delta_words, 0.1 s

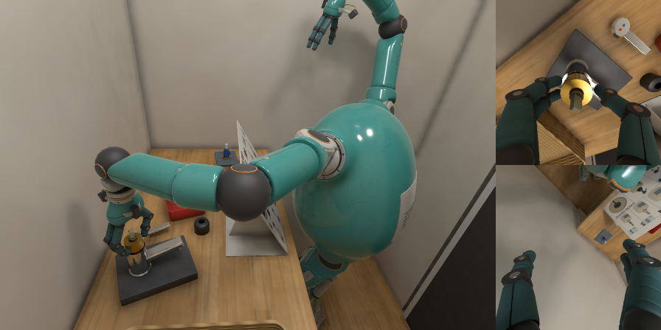R 279 168 1091, -15 98 13, -64 0 -77, 126, tips 0 -75 146, 12 74 147, -12 74 147. L -264 563 489, 0 100 0, 51 0 86, 47, tips 0 33 146, 12 -32 147, -12 -32 146. Base. Camera 703, 3 55 84, 100 -5 0

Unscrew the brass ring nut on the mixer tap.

R up 1 L near 1 cw 28 close 1t500498500i500502500m500502500 B500500500
